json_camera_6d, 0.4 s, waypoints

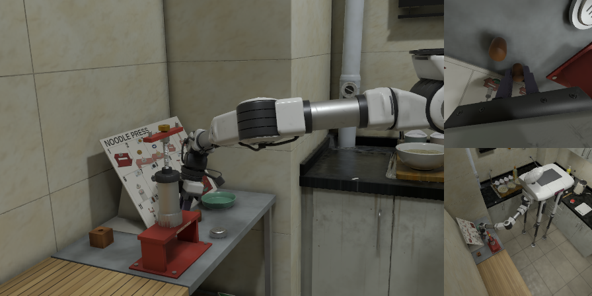R -118 203 1244, -24 96 13, 35 21 -91, 22. Base. Camera 501, -4 -97 -23
{"arm": {"position": [-0.118, 0.203, 1.244], "rotation": [0.903, 0.179, 0.391, 0.353, 0.209, -0.912], "gripper": 0.022}, "base": [0.000, 0.000, 0.000]}

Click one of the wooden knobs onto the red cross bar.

{"arm": {"position": [-0.123, 0.057, 1.209], "rotation": [0.903, 0.179, 0.391, 0.353, 0.210, -0.912], "gripper": 0.012}, "base": [0.000, 0.000, 0.000]}
